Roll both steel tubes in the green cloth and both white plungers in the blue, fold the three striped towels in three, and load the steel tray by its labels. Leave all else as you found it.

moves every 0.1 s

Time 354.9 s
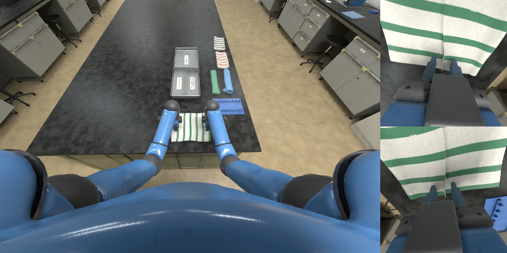C560 R530694362500600501500499600036e546643283 L476694361500600500501500400036e456643284 E500560

R501499508 L499499508
R501499509 L499500509
R501500510 L499500510
R501499511 L499499510
R501499511 L499499510
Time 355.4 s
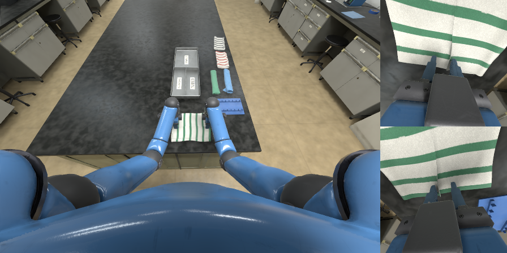C560 R531693367500600501500499600036e546641288 L476693366500600500501500400036e456640289 E500560

R501499510 L499499511
R501498511499500500500 L499499511499500500500
R500498512 L499498512
R500498513 L499497513
R501497514 L499497514
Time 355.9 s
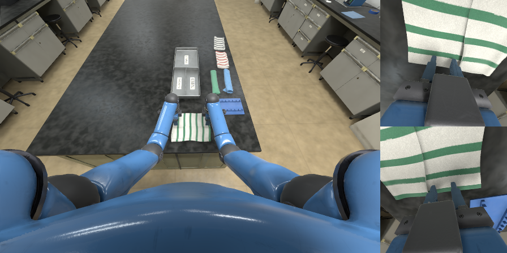C560 R531693373500600500500500600036e545637294 L475693373500600499501499400036e457636295 E500560

R501494516501500500500 L499495515501500500500
R501493516 L499492517
R501493516501500500500 L499493517501500500500
R501494517 L499494517
R501497516501500500500 L499497516
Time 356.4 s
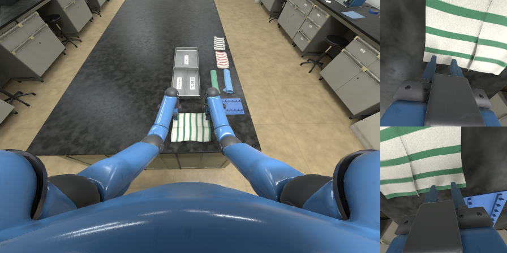C560 R532690382500600501500499600036e545631303 L475690382500600500501500400036e458630304 E500560

R500500516 L499499516
R500501515 L499501515
R501501514 L499501514
R501501511 L499501511
R500501509 L499501508501500500500
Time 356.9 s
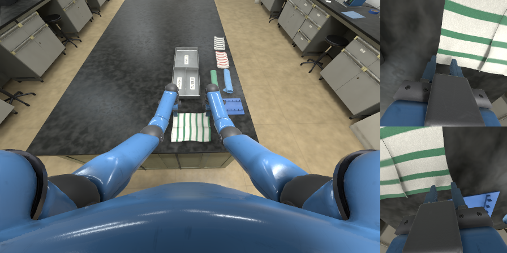C560 R532690390500600501500499600036e544624310 L474690390500600500501500400036e459623311 E500560

L500501504
hold
hold
hold
hold
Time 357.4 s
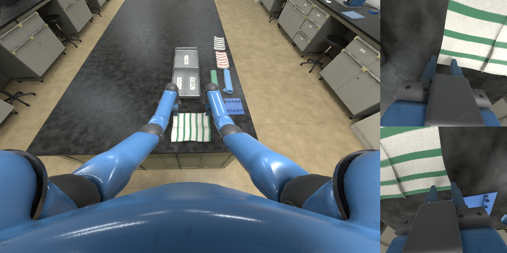C560 R532690391500600502500498600036e544623312 L474691391500600501501501400036e459622313 E500560

R500502501500499500500 L500501500
R500504501499498500500 L500503500499501500500
R500504501499497500500 L499505500498502500500
R500505501499496500500 L499506500498502500500
R500506501498496500500 L500506500499502500500
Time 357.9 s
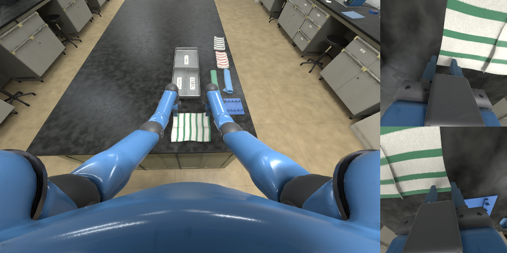C560 R532693392500600500496500600036e544621313 L474693391500600499498499400036e459620314 E500560

R500505502498497500500 L500505499499502500500
R500505501499497500500 L500504499499502500500
R500503501 L499503500
R500502500500499500500
L500500500
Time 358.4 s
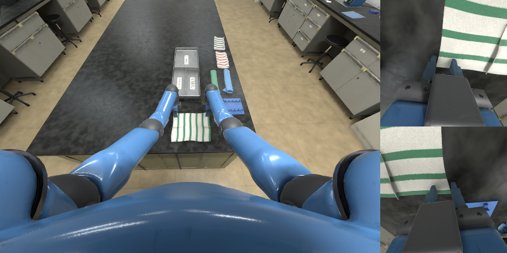C560 R532695392500600498491502600036e544617317 L474695391500600497496497400036e459618316 E500560

hold
hold
L500500499
R500501500 L500501499
L500502500
R500501500 L500502500
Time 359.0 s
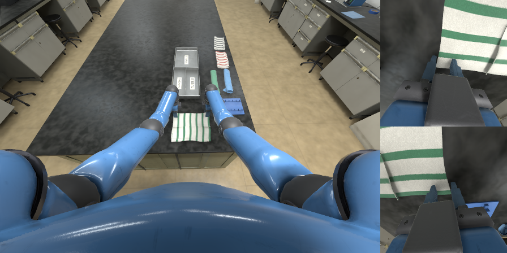C560 R532695392500600498491502600036e544617317 L474696391500600497496497400036e459618316 E500560

L500502500
L500503499
R500501500
hold
R500502501500500500496 L500503500499500500496
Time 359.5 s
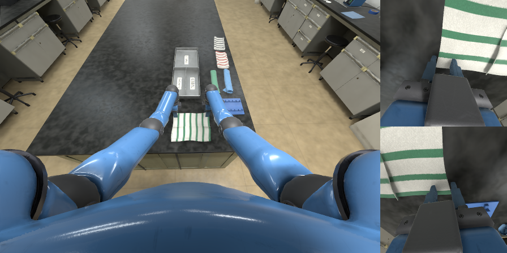C560 R532696393500600498491502600037e543616317 L474696391500600497496497400036e459617317 E500560

hold
R500502502500500500491 L500503501500500500491
R500502503 L500502502
R500502503500500500490 L500503503500500500493
L500503503
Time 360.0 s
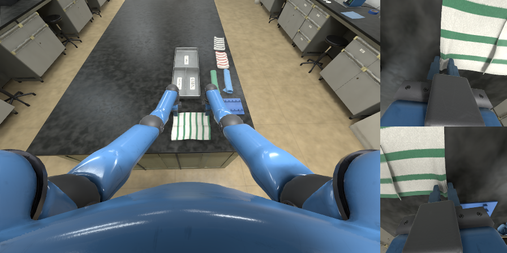C560 R532696394500600498491502600022e543614319 L474696392500600497496497400022e460615319 E500560

R500502503500500500495 L500502502500500500494
R500502503 L500502502
R500502503500500500494 L500502502500500500495
L500503502
R500503502500500500497 L500502503501500500497
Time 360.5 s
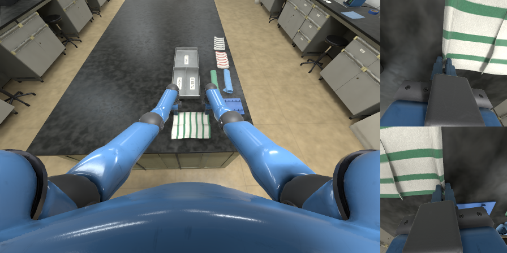C560 R532696395500600498491502600007e543611321 L474696393500600497496497400007e460612321 E500560

R500502503
R500503503500500501495 L499502502500500499495
R501503503 L499503503
R501502501500500500500
hold
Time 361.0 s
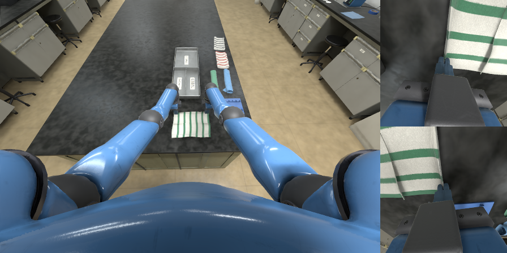C560 R532696396500600498491502600003e543607324 L474696394500600497496497400003e460610322 E500560

L500502500
hold
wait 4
R500499500500502500500 L500499499
R500495499501503500500 L500495498501499500500
R500490498501504500500 L501490497502498501500
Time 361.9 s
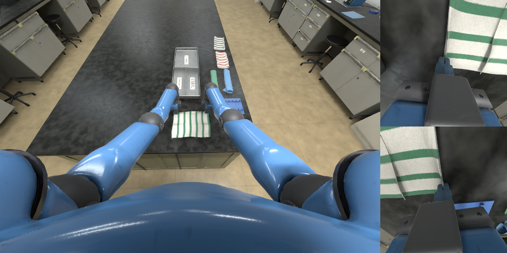C560 R532695395500600498494501600003e543611321 L474695393501600498497498400003e460614319 E500560

R500486495501505500500 L501486495502497501500
R500485494502504500500 L501485494502498500500
R500485493503502500500 L500485493502499500500
R500484491503501500500 L500484491503499500500
R500483487504501500500 L501483488505499500500
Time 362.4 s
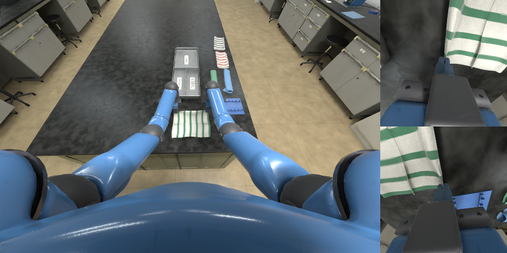C560 R532687392500600503499497600003e544623311 L474687390500600503500503400003e459624310 E500560

R500482482505500500500 L501482483506500500500
R500481478506500500500 L500482478506500500500
R500485476506500500500 L500485477505500500500
R500490476505500500500 L500490477504500500500
R500496477503500500500 L501496477503500500500
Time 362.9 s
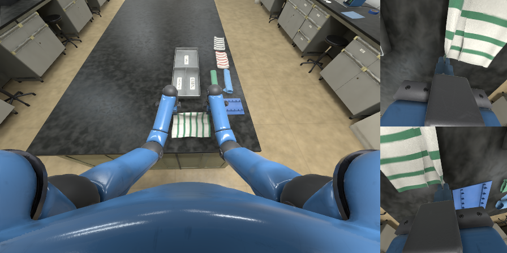C560 R532678381500599514499486599003e545636296 L474678379500599513500513401003e457636296 E500560

R500501477502500500500 L501501477502500500500
R500503477502500500500 L500503477502500501500
R500504477 L500504477
R500505478501500500500 L500505478501500500500
R500506480 L500506480
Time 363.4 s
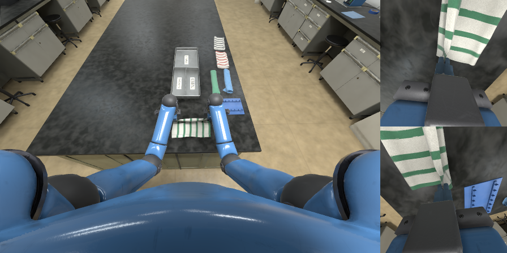C560 R532680368500599517499483599003e547643283 L475680367499599517500517401003e455643283 E500560

R500508483 L500508483
R500510485499500500500 L500509485499500500500
R500512486497500500500 L500511486497500500500
R500512487496500500500 L500513486496500500500
R500512488496500500500 L500513488496500500500
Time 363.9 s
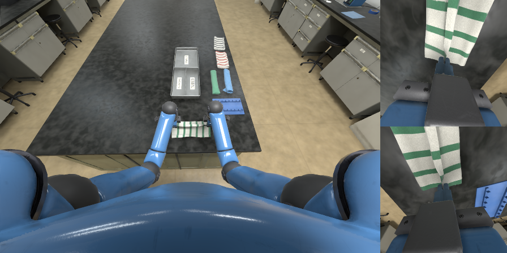C560 R532685360500599513499487599003e548646276 L475685358500599513500513401003e454646276 E500560

R500511490497500500500 L500511491497500500500
R500509493497500500500 L500509493497500500500
R500508495496500500500 L500508494496500500500
R500508496496500500500 L500507496496500500500
R501507496497500500500 L500507497497500500500
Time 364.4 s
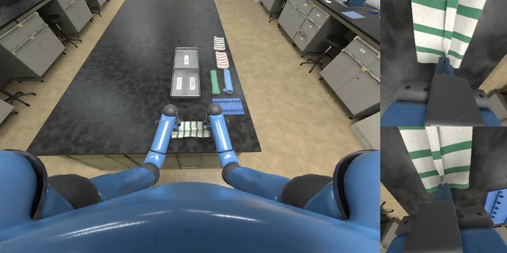C560 R532690356500600507499493600003e548646275 L475690354499600506500506400003e454646275 E500560

R501505497497500500500 L500506497497500500500
R500503498 L500503497
R500501499499500500500 L500501499499500500500
hold
R500500500 L500500500
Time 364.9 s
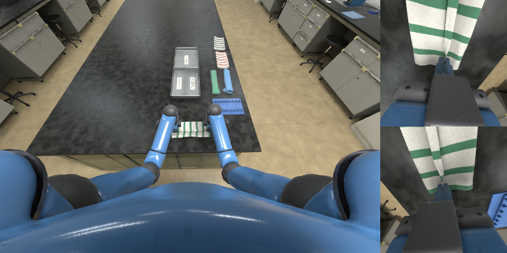C560 R532692355500600503499497600003e548646275 L475692353499600503500503400003e454646275 E500560

hold
R500500500500500500510 L500500500500500500510
R500500499500500500505 L500500499500500500505
R500500497499500500511 L500499498499500500511
R500499497 L500499497
R500499497499500500515 L500500497499500500518
R500500497499500500500 L500500496499500500500
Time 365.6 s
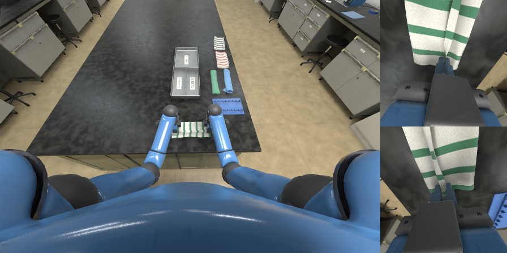C560 R532692354500600502499498600021e548646275 L475692352499600502500502400003e454646275 E500560

R500500496499500500505 L500499496499500500523
R500499496499500500500 L500499496499500500500
R500499496499500500503 L500500496498500500506
R500500497 L500500497
R499500497499500500500 L500499498
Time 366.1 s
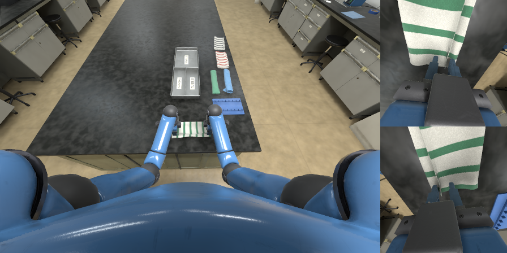C560 R532692352500600500499500600029e548646274 L475692351499600500500500400028e454646275 E500560

R499499497 L500499497
L501499497
R499499498 L501499498
R499499498 L501499498
R499499498 L501499498
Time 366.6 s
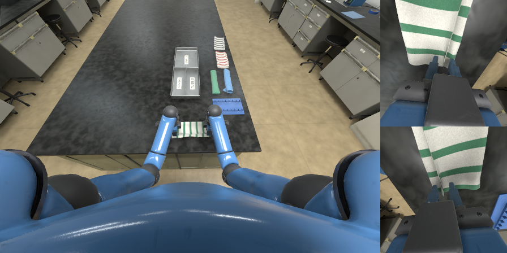C560 R532692351500600500499500600029e548647274 L475692349499600500500500400028e454647274 E500560

R499499498
L501500499
hold
R500500500
hold
R500499500500500500503 L500499500500500500503
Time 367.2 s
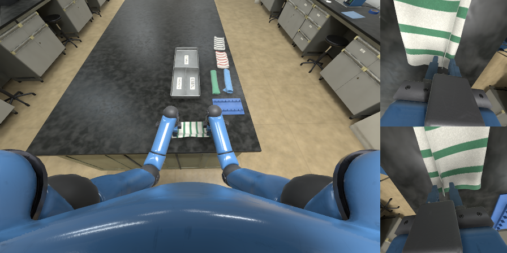C560 R531692350500600500499500600029e548647273 L475692349499600500500500400028e454647273 E500560

R500497500 L500497500
R499494499501500500505 L501494499501500500505
R498493498 L501492499
R498492498501500500504 L502492498501500500504
R498492498501500500500 L503492499502500500500
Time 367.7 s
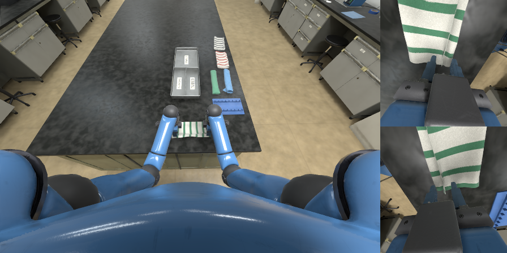C560 R531688350500600501499499600038e548647273 L476688348500600501500501400037e454647273 E500560

R498493498502500500504 L503494498502500500504
R497496499 L502496499
R496498500501500500504 L503497499501500500504
R495499500502500500500 L505498499502500500500
R494499499502500500504 L506500499502500500505
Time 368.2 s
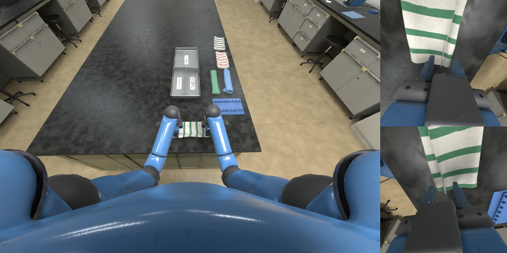C560 R529687349500600505499495600050e548647271 L478687348500600505500505400050e454647272 E500560

R493499499502500500500 L507500499
R493500500502500500504 L508500499502500500504
R493500500 L508500500
R492500499501500500503 L508500500502500500500
R493500499502500500500 L507499500
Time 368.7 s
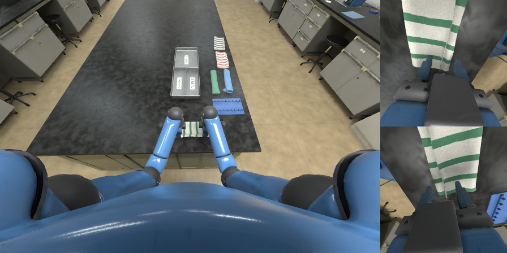C560 R524687349500600507499493600057e547647271 L482687348499600508500508400054e455647271 E500560

R495500499 L505500500
R497499500
L501500500501500500503
hold
hold
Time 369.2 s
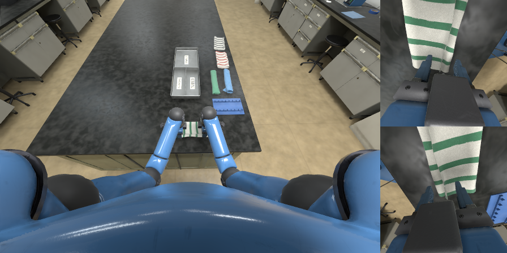C560 R523687349500600508499492600057e546648270 L483687348499600509500509400057e455648270 E500560

hold
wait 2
R500500511 L500499511499500500500
R499500522499500500500 L500499522498500500500
R499501528498500500500 L500500529498500500497
R499501530497500500497 L500501530498500500500
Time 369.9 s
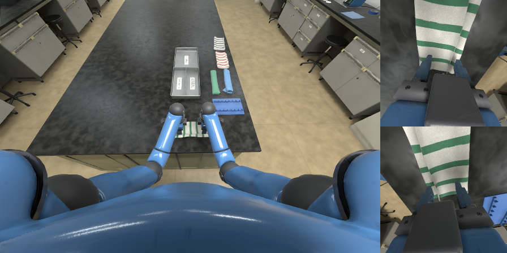C560 R523687357500600507499493600057e545645278 L483687356499600506500507400057e457645278 E500560

R499500529497500500497 L501500528497500499500
R499499526497500500500 L501500525497500499500
R500500519497500500500 L500500520497500500500
R500501513497500500500 L500501513497500500500
R500504507496500500500 L500504507496500500500
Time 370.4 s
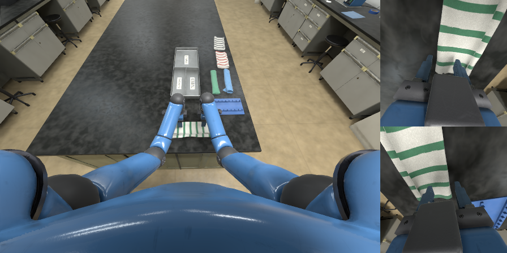C560 R523687369500600500499500600054e542638292 L484687368500600500500500400054e460638292 E500560

R500507502495500500500 L500507502495500500500
R500509499495500500500 L500509500495500500500
R500510499496500500500 L500510499496500500500
R500509500 L500509500498500500500
R500507500499500500500 L500507500499500500500
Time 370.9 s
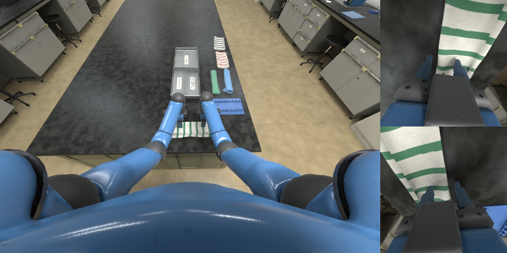C560 R523692370500600492499508600054e542635296 L484692368500600492500492400054e461635296 E500560

R500506499 L500505499
R500504500 L500504499
R500503499 L500504500
R500502500 L500503500
hold
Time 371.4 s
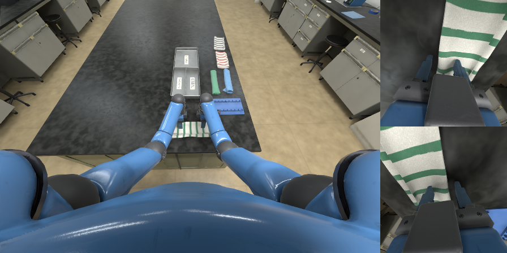C560 R523695370500600492499508600054e542635297 L484695369500600492500492400054e461635297 E500560

hold
hold
R500500499 L500500499500500500497
R500500499500500500497
R500500499 L500500499
R500500499 L500500499500500500497
